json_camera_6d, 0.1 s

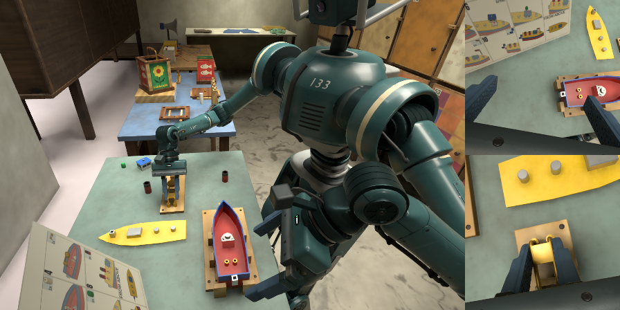R -207 140 874, 4 100 8, -99 5 -12, 26. L 43 169 423, -63 59 51, 18 -53 83, 110. Base. Camera 1441, 2 -84 -54
{"right": {"position": [-0.207, 0.140, 0.874], "rotation": [0.127, 0.072, -0.989, -0.991, 0.054, -0.123], "gripper": 0.026}, "left": {"position": [0.043, 0.169, 0.423], "rotation": [-0.759, -0.610, -0.229, 0.177, -0.531, 0.829], "gripper": 0.110}, "base": [0.000, 0.000, 0.000]}

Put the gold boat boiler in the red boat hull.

{"right": {"position": [-0.206, 0.131, 0.868], "rotation": [0.127, 0.073, -0.989, -0.991, 0.054, -0.124], "gripper": 0.000}, "left": {"position": [0.043, 0.169, 0.423], "rotation": [-0.759, -0.610, -0.229, 0.177, -0.531, 0.829], "gripper": 0.110}, "base": [0.000, 0.000, 0.000]}
